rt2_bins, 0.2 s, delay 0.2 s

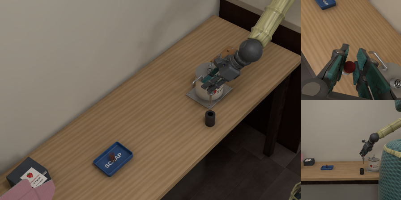R 667 2 215, 61 23 -76, 35 -94 0, 20. Base. Camera 272 1220 1502, 33 -60 -73, -91 -41 -7

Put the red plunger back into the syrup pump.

0 138 99 148 129 128 117 231 128 128 128
